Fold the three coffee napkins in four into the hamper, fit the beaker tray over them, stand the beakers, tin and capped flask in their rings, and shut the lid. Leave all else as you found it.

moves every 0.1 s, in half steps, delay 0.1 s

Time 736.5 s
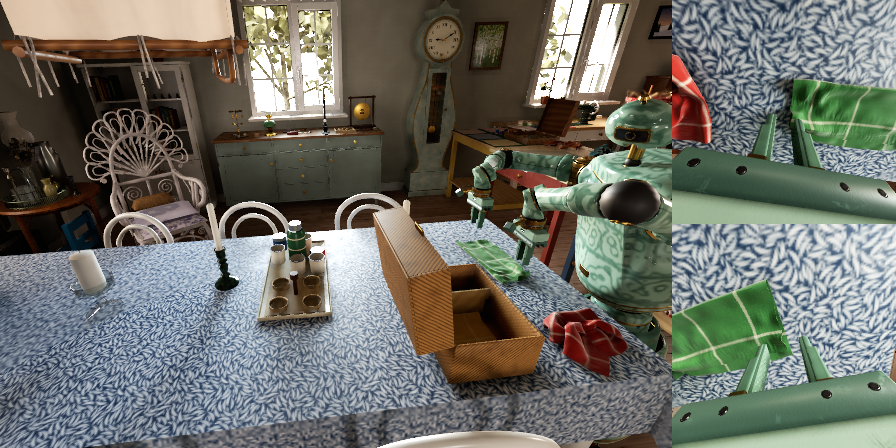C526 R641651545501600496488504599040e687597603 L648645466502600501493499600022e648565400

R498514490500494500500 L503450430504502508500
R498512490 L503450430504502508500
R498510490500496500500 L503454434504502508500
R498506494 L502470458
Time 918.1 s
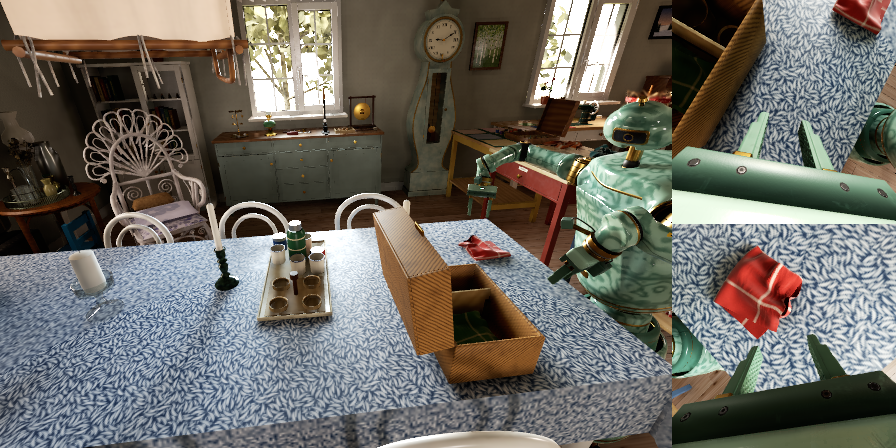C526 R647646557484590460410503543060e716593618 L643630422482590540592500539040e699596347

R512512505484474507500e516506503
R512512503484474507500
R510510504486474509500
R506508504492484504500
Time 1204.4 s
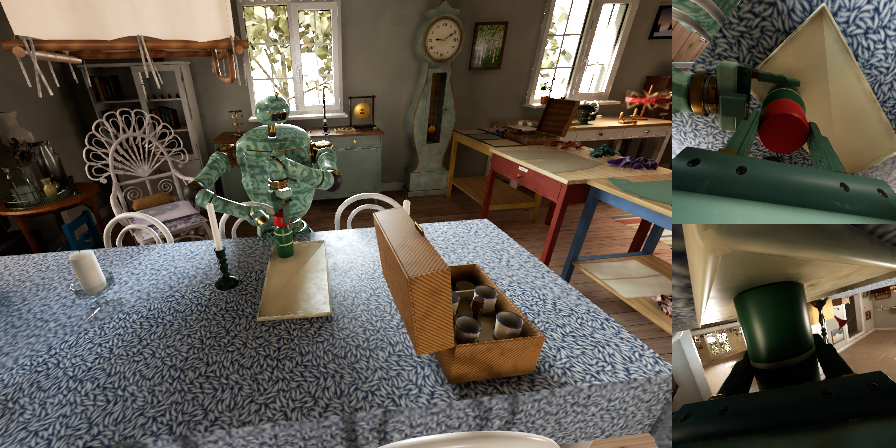C526 R446652523567523429573500569069e343615576 L443630529500600500566500424059e492606573

L500502500500528500500
L500500500500536500500
L500500502500538500500
L500500502498538502500
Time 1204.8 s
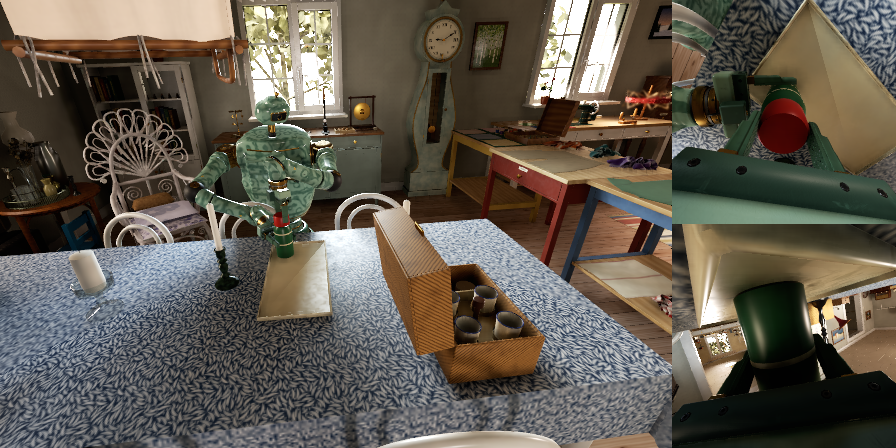C526 R446652523567523429573500569069e343615576 L443630529500600500549500413059e492606573

L500502502500538500500
L500502500500538500500
L500500500500538500500
L500500500500538500500
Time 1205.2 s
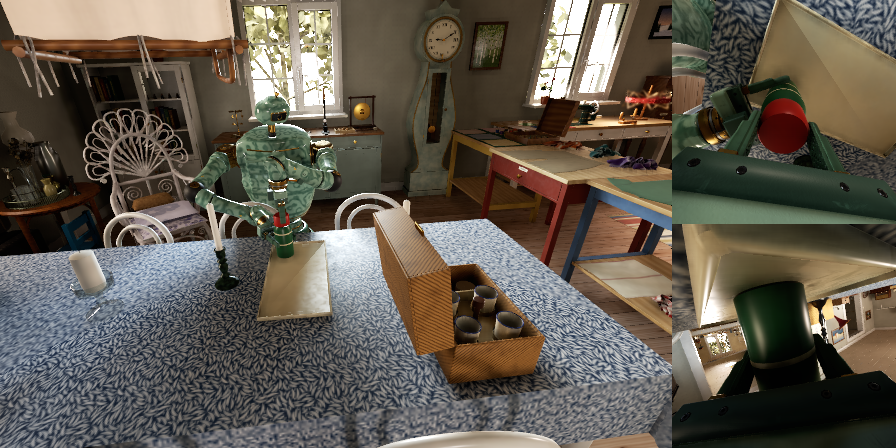C526 R446652523567523429573500569069e343615576 L444630528500600500522500402059e492606573

L500500502500538500500
L500502502498538500500
L500500502500538500500
L500500500500538500500
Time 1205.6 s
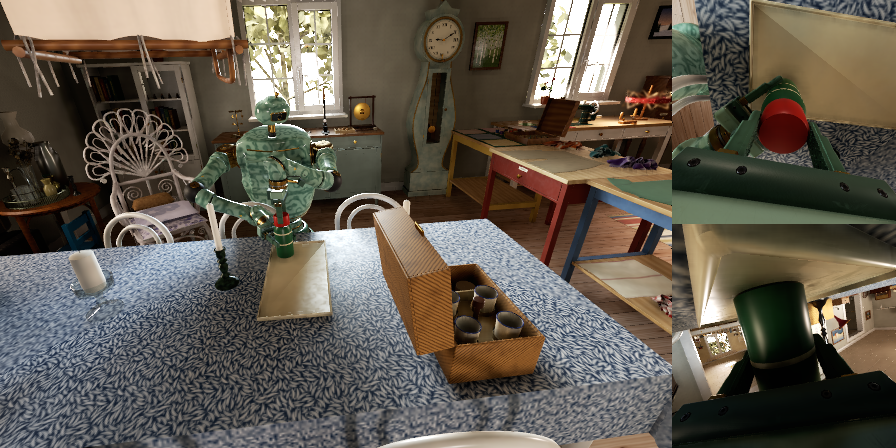C526 R446652524567523429573500569069e343615576 L444630528499600500490500400059e492606573

L500500500500538500500
L500500502500526500500
hold
hold
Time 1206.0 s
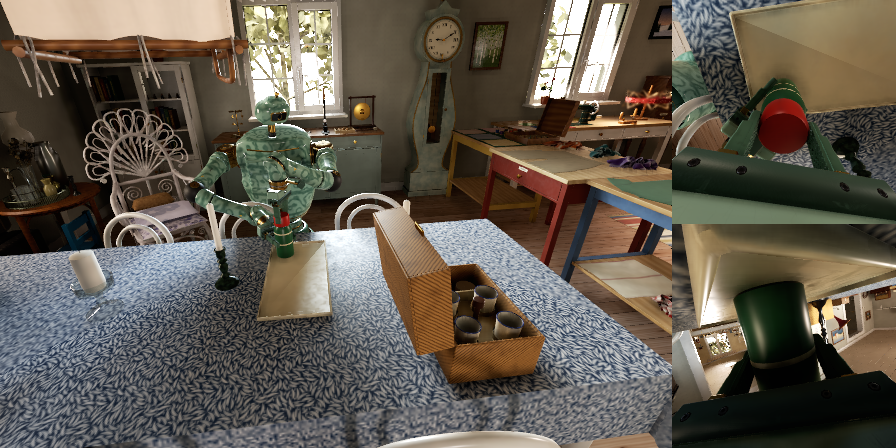C526 R446652524567523429573500569069e343615576 L444630528499600501472500404059e491606573

L500500502500500500521
hold
hold
hold
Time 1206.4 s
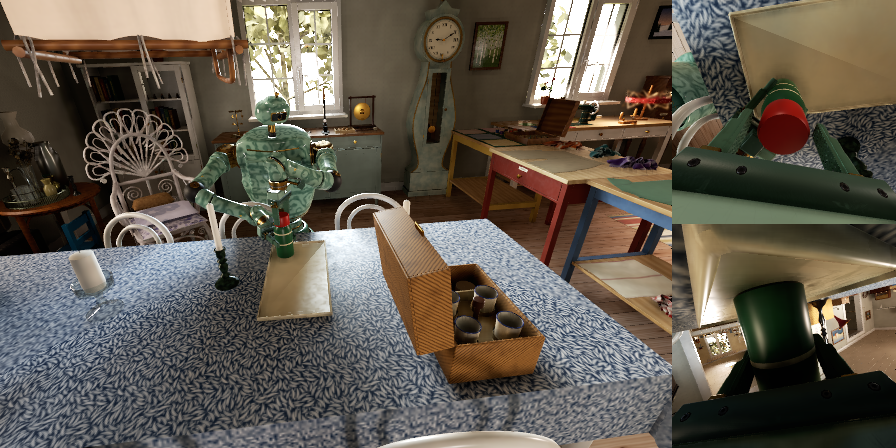C526 R446652523567523429573500569069e343615576 L444631528499600501472501404080e491606573

L498498502498498500500
L498498502500488500500
L496498504500474500500e508484500
L496496504500444500500e518466499
L498496502500412500500
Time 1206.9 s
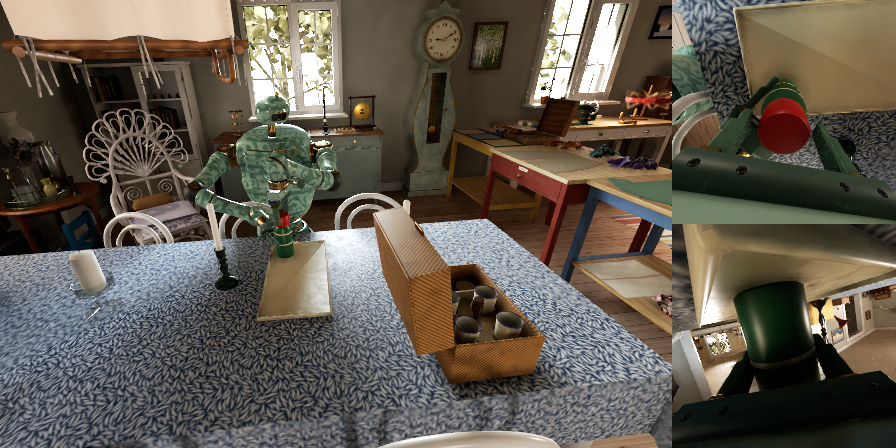C526 R446652523567523429573500569069e343615576 L443631528500600500486500401080e493603573

L500498502502396500500
L498498502502392502500
L498496502500392502500
L500496502500392500500
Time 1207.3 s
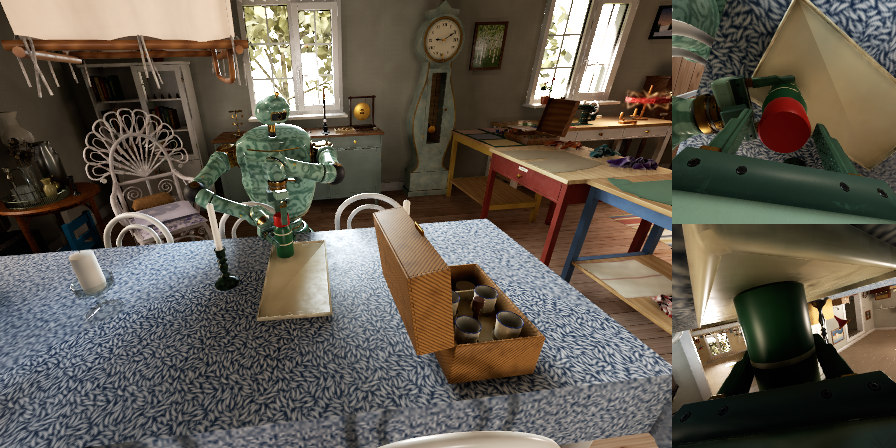C526 R446652523567523429573500569069e343615576 L443631528499600501559501419080e497596573

L500498502500392500500
L500498502502390500500
L500496502502390500500e504478502
L500496502500392500500
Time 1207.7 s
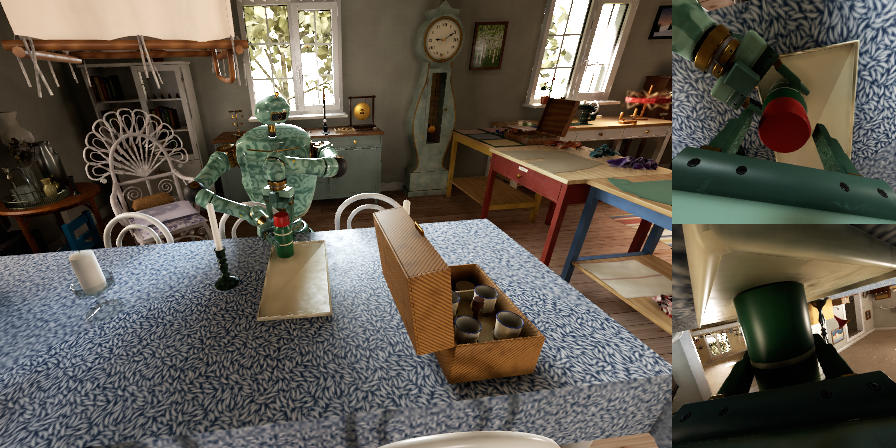C526 R446652523567523429573500569069e343615576 L443631528500600501599500488080e498589573

L500498504500392500500
L498496504500392502500
L498498502502392502500
L500498502502392500500
